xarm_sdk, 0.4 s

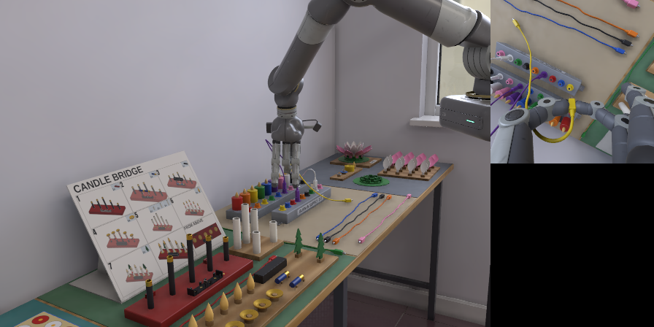R 518 -322 185, -5 -16 -99, 31 94 -17, 5, tips 0 -16 157, 30 96 176, 0 13 159, -30 107 171. Base. Camera 798 1182 570, -9 -97 -23, -99 10 -4
arm.set_servo_cartesian([517.6, -322.0, 184.6, -170.3, 0.0, 161.7])
arm.set_gripper_position(30)
arm.move_thumb(0.0, -15.6, 156.8)
arm.move_index(30.3, 95.7, 175.9)
arm.move_middle(0.0, 13.0, 159.2)
arm.move_ring(-30.3, 107.0, 171.0)
base.move(0.0, 0.0, 0.0)

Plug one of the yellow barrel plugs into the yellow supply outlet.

arm.set_servo_cartesian([528.9, -343.8, 189.9, -178.7, 6.8, 190.1])
arm.set_gripper_position(0)
arm.move_thumb(0.0, 2.8, 144.7)
arm.move_index(30.3, 96.1, 175.7)
arm.move_middle(0.0, -16.5, 138.0)
arm.move_ring(-30.3, 108.7, 170.1)
